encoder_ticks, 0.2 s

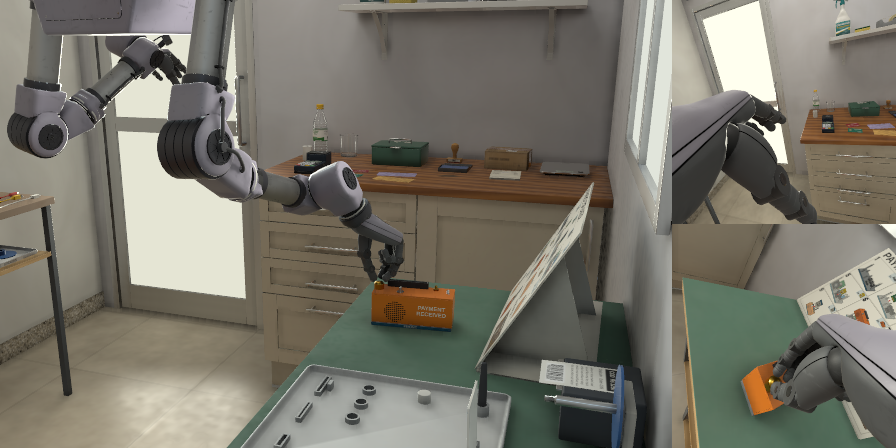R joints -28 6 99 -22 -42 46, 294 -353 99, -1 0 -100, 87 -50 -1, 6, tips 15 37 124, 21 57 125, 5 58 125, -11 40 66, -27 38 59. L joints -15 9 140 -18 -62 56, 438 332 452, 62 -12 -77, -64 -65 -41, 96, tips 15 13 123, 26 -106 124, 5 -107 125, -16 -106 122, -40 -102 103. Torso joints 711. Base. Camera -820 -1014 550, 80 55 -26, 56 -83 -1
1728,2120,3176,1803,1569,2576,6,15,37,124,21,57,125,5,58,125,-11,40,66,-27,38,59,1883,2149,3642,1846,1339,2688,96,15,13,123,26,-106,124,5,-107,125,-16,-106,122,-40,-102,103,711,0,0,2048

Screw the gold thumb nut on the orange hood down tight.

1704,2213,3217,2107,1641,2196,2,15,36,124,21,58,125,5,58,126,-11,40,67,-27,38,60,1883,2147,3641,1845,1340,2687,96,15,13,123,26,-105,124,5,-107,125,-16,-106,122,-40,-102,103,711,0,0,2048
